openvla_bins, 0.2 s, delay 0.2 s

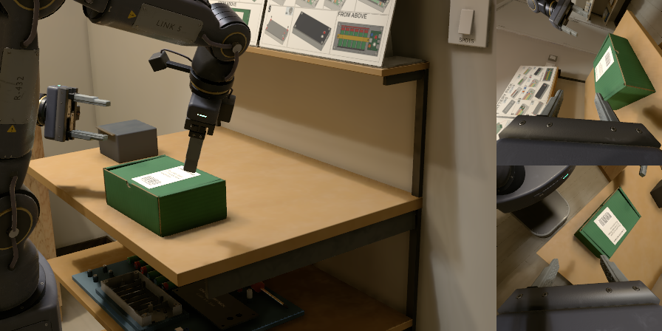R -90 -28 1181, -23 77 60, 9 -59 80, 80. L -302 -93 1445, 95 17 -27, -12 97 19, 60. Base. Camera 1287, -3 -95 -30

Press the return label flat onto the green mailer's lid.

done
